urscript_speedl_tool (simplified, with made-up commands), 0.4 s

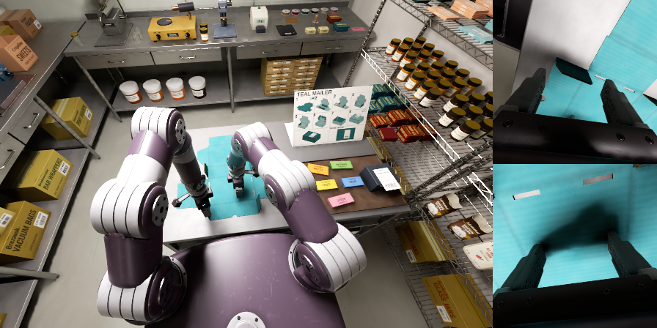R -40 880 457, 0 100 0, 14 0 -99, 89. L -176 796 327, 0 100 0, -38 -1 93, 80. Base. Head -8 56. Camera 894, 0 83 56, 100 0 0

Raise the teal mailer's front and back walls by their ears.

right: speedl(in_tool([0.000, 0.000, 0.000, 0.00, 0.00, 0.00]), a=5)
right: rq_move(11)
left: speedl(in_tool([0.009, 0.000, 0.097, 0.00, 0.00, 0.51]), a=5)
left: rq_move(39)
set_base([0.000, 0.000, 0.000])
set_head([0.00, 0.00])
